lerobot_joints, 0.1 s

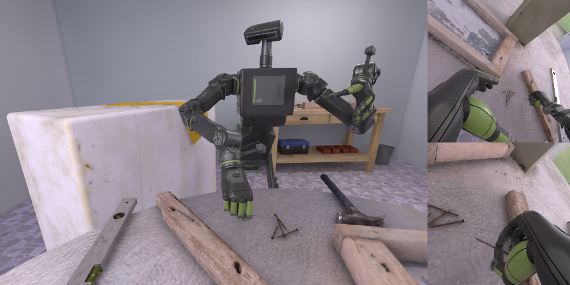R joints 64 33 -74 65 -128 48 -152, 652 -211 51, 0 0 -100, 99 17 0, 0, tips 18 39 105, 20 52 107, 7 45 64, -10 42 58, -22 41 52. L joints 35 41 -8 127 66 -85 101, 462 145 335, 13 -91 -40, -85 -31 42, 96, tips 15 12 123, 21 -106 124, 4 -106 125, -13 -107 122, -28 -104 102. Torso joints 417. Camera 1111 -287 395, -96 1 -27, 1 100 -2
{"right_j1.pos": 63.5, "right_j2.pos": 32.6, "right_j3.pos": -73.7, "right_j4.pos": 64.8, "right_j5.pos": -127.6, "right_j6.pos": 47.9, "right_j7.pos": -151.7, "right_grip.pos": 0, "right_thumb_x.pos": 17.7, "right_thumb_y.pos": 38.7, "right_thumb_z.pos": 105.4, "right_index_x.pos": 19.7, "right_index_y.pos": 52.1, "right_index_z.pos": 107.1, "right_middle_x.pos": 6.8, "right_middle_y.pos": 44.9, "right_middle_z.pos": 64.4, "right_ring_x.pos": -9.7, "right_ring_y.pos": 41.6, "right_ring_z.pos": 57.7, "right_little_x.pos": -21.6, "right_little_y.pos": 41.4, "right_little_z.pos": 52.1, "left_j1.pos": 34.5, "left_j2.pos": 40.5, "left_j3.pos": -7.8, "left_j4.pos": 127.3, "left_j5.pos": 65.6, "left_j6.pos": -85.3, "left_j7.pos": 101.1, "left_grip.pos": 100, "left_thumb_x.pos": 15.0, "left_thumb_y.pos": 12.0, "left_thumb_z.pos": 123.1, "left_index_x.pos": 21.1, "left_index_y.pos": -105.6, "left_index_z.pos": 124.2, "left_middle_x.pos": 4.0, "left_middle_y.pos": -106.2, "left_middle_z.pos": 125.3, "left_ring_x.pos": -12.6, "left_ring_y.pos": -106.9, "left_ring_z.pos": 121.5, "left_little_x.pos": -28.1, "left_little_y.pos": -104.4, "left_little_z.pos": 102.2, "t1.pos": 416.6}

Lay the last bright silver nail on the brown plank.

{"right_j1.pos": 64.3, "right_j2.pos": 32.5, "right_j3.pos": -73.4, "right_j4.pos": 64.5, "right_j5.pos": -130.8, "right_j6.pos": 50.5, "right_j7.pos": -145.1, "right_grip.pos": 0, "right_thumb_x.pos": 17.9, "right_thumb_y.pos": 41.4, "right_thumb_z.pos": 104.2, "right_index_x.pos": 20.1, "right_index_y.pos": 49.1, "right_index_z.pos": 105.2, "right_middle_x.pos": 6.8, "right_middle_y.pos": 45.0, "right_middle_z.pos": 64.5, "right_ring_x.pos": -9.9, "right_ring_y.pos": 41.1, "right_ring_z.pos": 57.6, "right_little_x.pos": -20.7, "right_little_y.pos": 40.7, "right_little_z.pos": 52.7, "left_j1.pos": 34.5, "left_j2.pos": 40.5, "left_j3.pos": -7.8, "left_j4.pos": 127.3, "left_j5.pos": 65.6, "left_j6.pos": -85.3, "left_j7.pos": 101.1, "left_grip.pos": 100, "left_thumb_x.pos": 15.0, "left_thumb_y.pos": 11.9, "left_thumb_z.pos": 123.1, "left_index_x.pos": 21.1, "left_index_y.pos": -105.6, "left_index_z.pos": 124.2, "left_middle_x.pos": 4.0, "left_middle_y.pos": -106.2, "left_middle_z.pos": 125.3, "left_ring_x.pos": -12.6, "left_ring_y.pos": -106.9, "left_ring_z.pos": 121.5, "left_little_x.pos": -28.1, "left_little_y.pos": -104.4, "left_little_z.pos": 102.2, "t1.pos": 416.6}
